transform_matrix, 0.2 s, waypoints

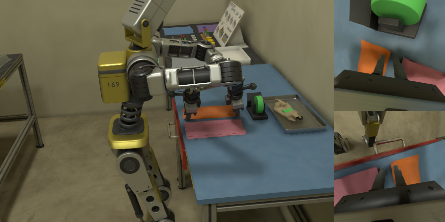R 229 71 917, -11 44 -89, 0 90 45, 25. L 458 73 917, 16 44 -88, 1 -90 -44, 25. Base. Camera 67 -1479 1713, 4 90 -44, 100 -7 -6
right matrix: -0.994 -0.004 -0.108 0.229 -0.051 0.895 0.443 0.071 0.095 0.446 -0.890 0.917; gripper: 0.025
left matrix: 0.987 0.006 0.162 0.458 -0.066 -0.896 0.438 0.073 0.148 -0.443 -0.884 0.917; gripper: 0.025
base: 0.000 0.000 0.000

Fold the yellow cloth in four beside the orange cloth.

right matrix: -0.990 -0.074 -0.122 0.231 -0.114 0.925 0.363 0.059 0.086 0.373 -0.924 0.941
left matrix: 0.991 0.070 0.112 0.456 0.024 -0.929 0.368 0.075 0.130 -0.362 -0.923 0.942; gripper: 0.028
